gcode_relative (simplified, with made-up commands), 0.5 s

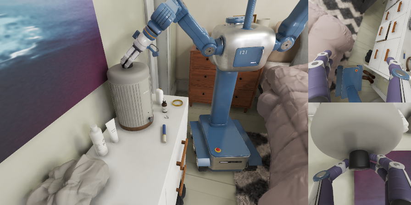R 475 -682 1147, -10 -70 -71, 99 -16 2, 41, tips 0 -30 145, 12 29 146, -12 27 146. L 567 199 1121, 37 -32 -87, 2 -94 35, 126, tips 0 75 145, 12 -74 147, -12 -74 147. Camera 1166 -520 1368, -84 -7 -54, -4 100 -7

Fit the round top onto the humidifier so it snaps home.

T1 G91 G1 X-1.7 Y1.1 Z11.0 A0.2 B0.1 C0.0 S26.2
